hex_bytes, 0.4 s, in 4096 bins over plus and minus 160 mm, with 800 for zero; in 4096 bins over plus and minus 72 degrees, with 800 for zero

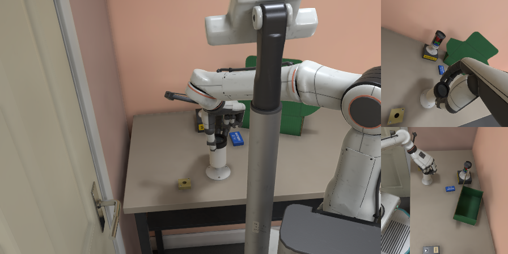R 49 713 990, 0 100 2, 42 -1 91, 51, tips 21 29 177, 34 101 178, 10 102 177, -14 61 79, -31 60 72. Base. Camera 854, -3 56 83, 100 5 0

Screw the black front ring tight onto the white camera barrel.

7F77FC8058047F9B53BB88128097F980080080080480F804800800800800800800800800800
